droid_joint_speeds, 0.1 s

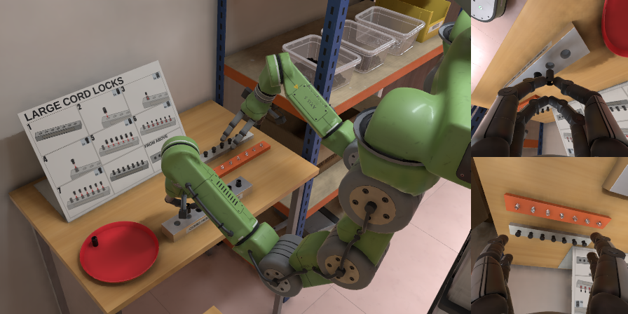R joints -1 -2 47 79 136 126 43, 592 -187 105, 39 2 -92, -6 100 0, 126, tips 18 -74 147, 18 74 147, -18 74 147, -18 -74 147. L joints 2 6 24 95 150 139 -10, 547 116 82, 25 -37 -89, 83 56 0, 8, tips 18 12 146, 18 -12 146, -18 -7 146, -18 4 146. Torso joints 671. Base. Camera -24 780 943, 42 -64 -64, -81 -58 4

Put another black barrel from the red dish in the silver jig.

[0.00, 0.00, 0.00, 0.00, 0.00, 0.00, 0.00, 0.00, 0.000, 0.000, 0.000, 0.000, 0.000, 0.000, 0.000, 0.000, 0.000, 0.000, 0.000, 0.000, 0.00, 0.00, 0.00, 0.00, 0.00, 0.00, 0.00, 1.00, 0.000, 0.000, 0.000, 0.000, 0.000, 0.000, 0.000, 0.000, 0.000, 0.000, 0.000, 0.000, 0.000, 0.000, 0.000, 0.00]
